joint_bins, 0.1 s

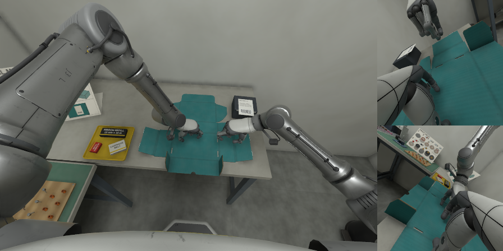R joints 21 43 -32 114 80 -65 -43, 510 -147 87, 1 20 -98, 8 98 20, 27, tips 15 21 122, 17 80 123, 7 47 80, -11 43 71. L joints 95 20 -136 97 147 15 -39, 557 19 15, 0 0 -100, -32 95 0, 42, tips 12 -11 130, 16 -91 132, 7 -47 80, -11 -44 71. Torso joints 820. Base. Head 3 53. Camera 125 3 710, 60 3 -80, 6 -100 0

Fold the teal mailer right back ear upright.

136 124 127 109 133 127 116 65 128 128 128 128 128 128 128 128 128 128 128 128 128 128 128 128 128 128 128 107 128 128 128 128 128 128 128 128 128 128 128 128 128 128 128 128 128 128
